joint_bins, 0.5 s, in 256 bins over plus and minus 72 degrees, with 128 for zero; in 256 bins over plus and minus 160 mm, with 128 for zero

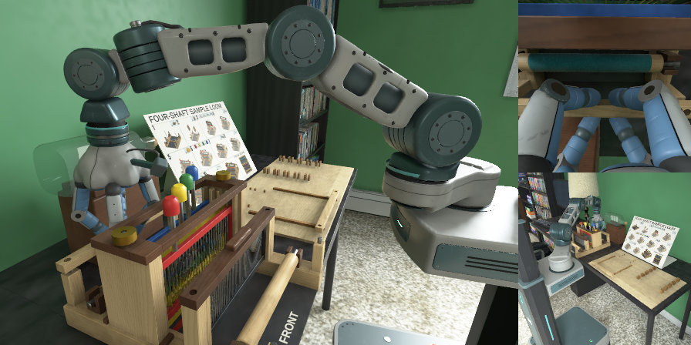R joints -48 28 55 51 4 73 -20, 671 294 115, 3 -1 -100, 80 60 2, 23, tips 0 -20 155, 20 0 156, 0 22 156, -21 0 156. Torso joints 509. Base. Camera 328 679 388, 23 -92 -33, -97 -25 2

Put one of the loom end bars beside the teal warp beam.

128 128 129 129 128 126 128 41 128 103 143 166 128 158 128 167 159 90 128 158 128 128 128 128
